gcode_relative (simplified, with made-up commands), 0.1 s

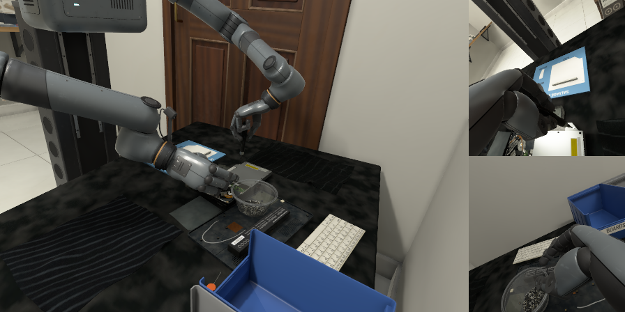R 552 -1 627, 30 81 -50, 94 -35 1, 8, tips 17 29 123, 25 63 125, 6 44 75, -13 40 66. L 425 256 619, -4 -5 -100, 87 49 -6, 8, tips 16 -34 123, 25 -58 124, 6 -59 124, -14 -43 56. Base. Camera 883 -468 960, -50 74 -44, 81 59 7

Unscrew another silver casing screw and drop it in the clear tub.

T2 G91 G1 X-1.1 Y0.7 Z-1.1 A-0.2 B-1.0 C-9.2 S0.0
